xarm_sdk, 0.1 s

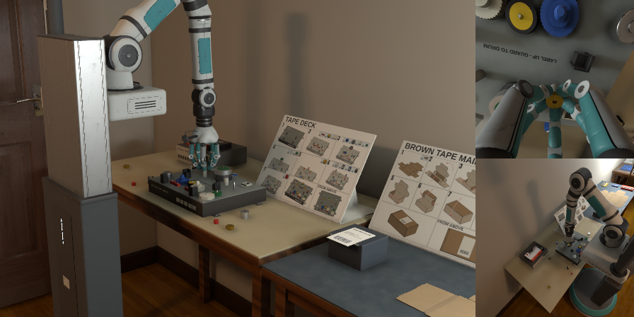R 392 12 891, 1 1 -100, 66 75 1, 19, tips 0 -18 146, 17 -6 146, 10 14 146, -10 14 146, -17 -5 147. Base. Camera -816 -1682 1484, 60 75 -26, 78 -63 0
arm.set_servo_cartesian([391.8, 11.9, 891.2, 179.5, 0.0, 138.5])
arm.set_gripper_position(104)
arm.move_thumb(0.0, -17.9, 146.5)
arm.move_index(17.3, -5.8, 146.4)
arm.move_middle(10.3, 14.2, 146.1)
arm.move_ring(-9.7, 14.5, 146.4)
arm.move_little(-16.7, -5.4, 146.7)
base.move(0.0, 0.0, 0.0)

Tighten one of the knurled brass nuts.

arm.set_servo_cartesian([391.4, 12.5, 891.6, 180.0, 0.1, 112.5])
arm.set_gripper_position(26)
arm.move_thumb(0.0, -8.0, 141.4)
arm.move_index(3.6, -1.6, 138.6)
arm.move_middle(2.5, 3.8, 139.0)
arm.move_ring(-2.2, 3.0, 139.1)
arm.move_little(-2.2, -0.3, 138.5)
base.move(0.0, 0.1, 0.0)
